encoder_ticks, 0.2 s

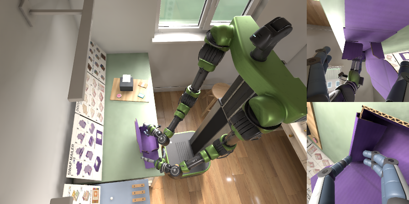R joints -45 9 60 -72 -99 -59, 471 -92 63, 37 -48 -80, -31 75 -59, 26, tips 0 -22 146, 12 20 146, -12 21 147. L joints 15 -13 83 -102 48 -37, 428 113 65, 13 -80 -58, 99 9 10, 126, tips 0 103 127, 12 -72 147, -12 -72 146. Torso joints 776. Base. Camera 591 453 1387, -15 -51 -85, -98 18 6
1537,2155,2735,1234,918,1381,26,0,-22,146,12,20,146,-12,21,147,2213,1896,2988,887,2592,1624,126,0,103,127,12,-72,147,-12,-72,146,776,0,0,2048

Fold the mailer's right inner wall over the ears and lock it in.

1542,2155,2728,1241,929,1381,11,0,-15,144,12,20,146,-12,21,147,2139,1879,2971,944,2493,1600,126,0,104,126,12,-72,147,-12,-72,146,776,0,0,2048
